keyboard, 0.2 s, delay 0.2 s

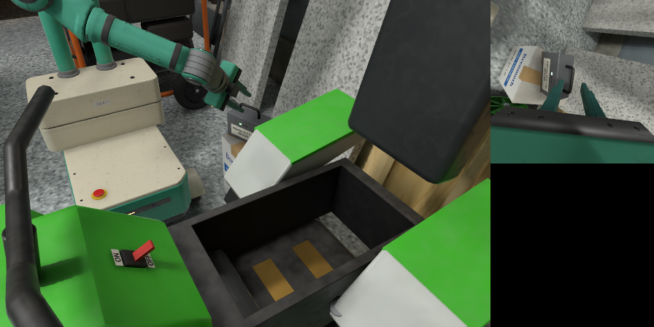R -7 535 985, 40 68 61, 43 -73 53, 44. Camera 970, 0 63 78, 100 0 0

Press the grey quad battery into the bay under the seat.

> d9 f15 w12 x19
